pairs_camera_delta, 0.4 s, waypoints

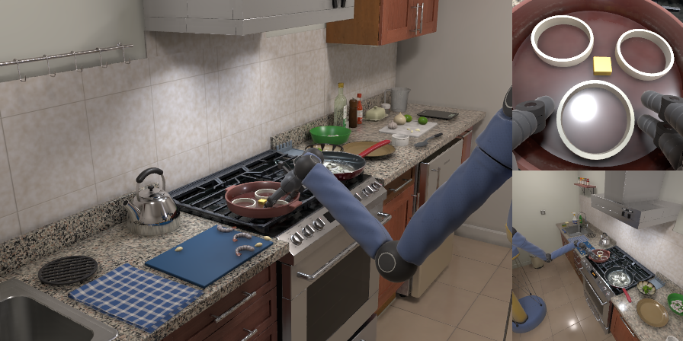R 78 116 2122, -44 59 67, 63 -33 71, 98, tips 0 -61 177, 15 59 178, -15 60 178. Base. Camera 1780, -3 -95 -32

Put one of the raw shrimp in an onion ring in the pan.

position x=-2 y=-72 z=-25 grip=+1 thumb thumb_x=+0 thumb_y=+0 thumb_z=+0 index index_x=+0 index_y=+0 index_z=+0 middle middle_x=+0 middle_y=+1 middle_z=+0 | base forward=+0 left=+0 turn_left=+0.0
